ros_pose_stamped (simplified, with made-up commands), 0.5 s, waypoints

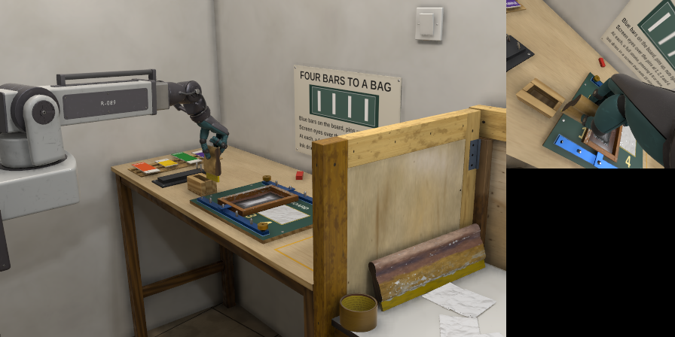R 629 133 150, -14 -1 -99, 99 0 -14, 10, tips 15 33 122, 24 57 122, 6 59 123, -8 28 64, -17 31 56. Base. Camera -258 -1422 645, 53 79 -29, 82 -57 -4
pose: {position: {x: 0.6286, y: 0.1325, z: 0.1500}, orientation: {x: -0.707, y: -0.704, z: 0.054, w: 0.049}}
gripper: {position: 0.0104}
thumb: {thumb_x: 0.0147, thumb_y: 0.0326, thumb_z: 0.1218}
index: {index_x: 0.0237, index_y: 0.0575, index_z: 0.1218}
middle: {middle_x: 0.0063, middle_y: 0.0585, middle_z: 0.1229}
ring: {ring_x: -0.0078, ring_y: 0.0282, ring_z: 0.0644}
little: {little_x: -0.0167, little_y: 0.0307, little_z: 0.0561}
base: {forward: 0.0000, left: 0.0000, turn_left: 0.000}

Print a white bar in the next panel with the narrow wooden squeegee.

pose: {position: {x: 0.6317, y: 0.2198, z: 0.1491}, orientation: {x: -0.706, y: -0.707, z: 0.038, w: 0.033}}
gripper: {position: 0.0000}
thumb: {thumb_x: 0.0168, thumb_y: 0.0485, thumb_z: 0.1158}
index: {index_x: 0.0225, index_y: 0.0514, index_z: 0.1198}
middle: {middle_x: 0.0058, middle_y: 0.0517, middle_z: 0.1197}
ring: {ring_x: -0.0079, ring_y: 0.0283, ring_z: 0.0628}
little: {little_x: -0.0160, little_y: 0.0304, little_z: 0.0576}
base: {forward: -0.0001, left: 0.0000, turn_left: 0.000}
